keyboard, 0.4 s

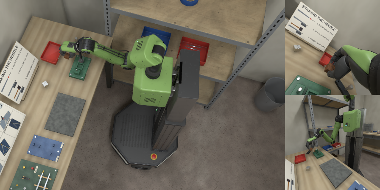R -326 1659 873, -19 98 7, -93 -20 32, 23, tips 15 27 124, 23 64 125, 7 64 125, -10 43 56. Base. Camera 1774, 6 93 36, 100 -7 0

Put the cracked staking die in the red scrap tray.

> a79 f29 w33 i3 q2 j11 x15
